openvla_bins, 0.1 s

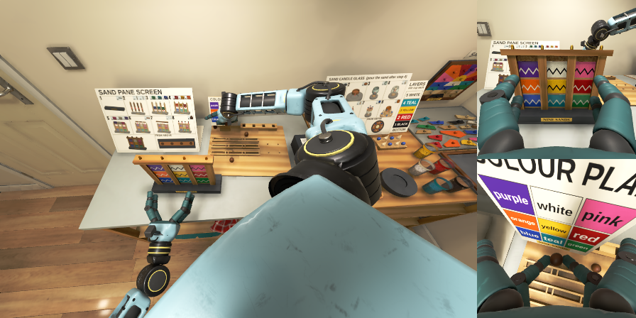R -64 -199 799, -15 -1 99, 97 -21 14, 112, tips 18 -92 115, 19 92 115, -19 16 130, -19 -16 130. L -224 126 531, 1 -87 49, 100 1 0, 110, tips 19 63 131, 19 -63 131, -19 -63 131, -19 63 131. Base. Head -49 55. Camera 658, 0 -57 -82

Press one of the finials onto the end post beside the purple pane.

119 129 114 128 128 128 255 128 128 128 128 128 128 128 128 128 128 128 128 128 128 128 128 128 128 250 128 128 128 128 128 128 128 128 128 128 128 128 128 128 128 128 128
